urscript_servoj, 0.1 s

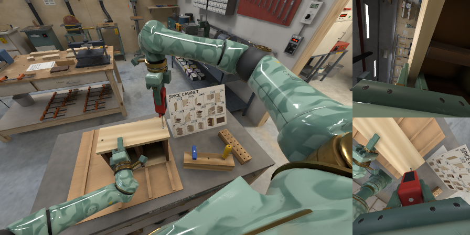R joints 89 37 -81 88 132 -123 46, 492 -203 1303, -1 -1 -100, 74 -67 0, 42. L joints 50 12 -105 79 -21 -88 53, 520 -1 1115, 98 -17 0, 0 1 -100, 16. Torso joints 587. Base. Head -30 45. Camera 86 -40 1628, 61 -35 -71, -50 -87 0
servoj([1.5615, 0.6400, -1.4068, 1.5378, 2.2961, -2.1515, 0.8049]) # right
rq_move(158) # right
servoj([0.8739, 0.2074, -1.8324, 1.3729, -0.3696, -1.5274, 0.9206]) # left
rq_move(218) # left
set_torso([0.587])
set_base([0.000, 0.000, 0.0000])
set_head([-0.5247, 0.7857])

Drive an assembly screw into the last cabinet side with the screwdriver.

servoj([1.5545, 0.6447, -1.4128, 1.5419, 2.2880, -2.1375, 0.8320]) # right
rq_move(252) # right
servoj([0.8726, 0.2100, -1.8267, 1.3847, -0.3647, -1.5356, 0.9147]) # left
rq_move(254) # left
set_base([0.000, 0.000, -0.0001])
set_head([-0.5219, 0.7853])
